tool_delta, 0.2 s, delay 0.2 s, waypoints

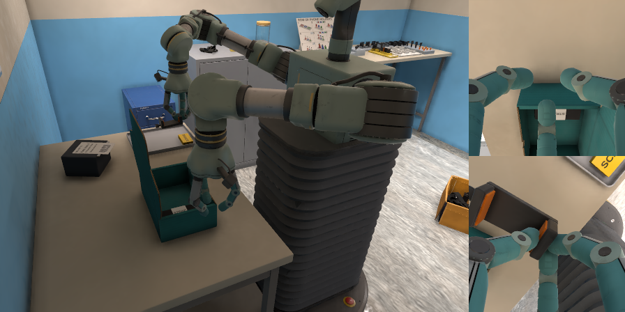R -167 433 1016, 0 100 1, 88 0 47, 6, tips 0 -15 146, 5 6 144, -8 6 144. L -37 438 553, 0 100 0, -57 0 -82, 29, tips 0 23 146, 19 -12 146, -20 -11 146. Base. Camera 602, 1 50 87, 100 -3 0

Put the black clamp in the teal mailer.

R358453502500499503494t500518490i493485492m507489494 L501500500500500500501t500500500i500499500m500500500 B500501500
